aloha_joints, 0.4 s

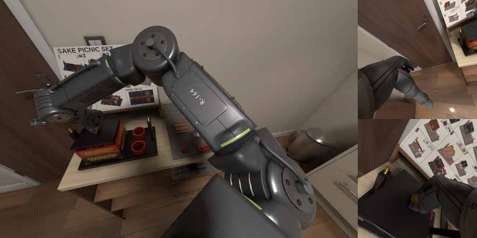R joints 119 5 -125 82 89 -73 103, 590 -29 967, -5 -1 -100, 86 -50 -4, 8, tips 13 25 105, 13 54 106, 5 37 53, -9 36 47, -18 35 43. L joints 9 117 19 115 108 -70 33, 429 343 1162, 0 0 -100, -100 0 0, 81, tips 13 10 103, 18 -89 104, 3 -90 105, -11 -90 102, -24 -88 86. Torso joints 654. Base. Head -42 43. Camera 115 -54 1330, 54 -50 -68, -67 -74 0
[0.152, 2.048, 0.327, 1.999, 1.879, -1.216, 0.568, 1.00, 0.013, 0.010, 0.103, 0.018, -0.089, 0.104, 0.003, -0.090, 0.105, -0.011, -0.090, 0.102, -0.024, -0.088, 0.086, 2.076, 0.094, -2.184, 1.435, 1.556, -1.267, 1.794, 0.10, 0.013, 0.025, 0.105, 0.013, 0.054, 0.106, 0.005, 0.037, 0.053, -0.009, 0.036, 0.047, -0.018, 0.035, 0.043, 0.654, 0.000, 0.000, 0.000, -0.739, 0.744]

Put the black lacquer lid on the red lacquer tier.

[0.152, 2.047, 0.327, 2.000, 1.879, -1.216, 0.568, 1.00, 0.013, 0.010, 0.103, 0.018, -0.089, 0.104, 0.003, -0.090, 0.105, -0.011, -0.090, 0.102, -0.024, -0.088, 0.086, 2.078, 0.101, -2.185, 1.442, 1.554, -1.266, 1.794, 0.00, 0.013, 0.033, 0.102, 0.014, 0.044, 0.103, 0.005, 0.037, 0.054, -0.009, 0.035, 0.047, -0.018, 0.035, 0.043, 0.654, 0.000, 0.000, 0.000, -0.738, 0.744]
